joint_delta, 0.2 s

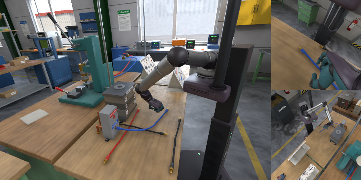R joints -85 76 -46 94 48 72 171, 299 250 62, 21 -16 -96, -85 -52 -10, 19, tips 17 23 107, 17 70 108, 6 44 74, -10 40 66, -22 39 60. Torso joints 861. Base. Camera -277 968 664, 67 -61 -42, -69 -72 -6

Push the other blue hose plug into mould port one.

R564526494553557531510501t500500500m500499499r500500500l500500500 B500500500
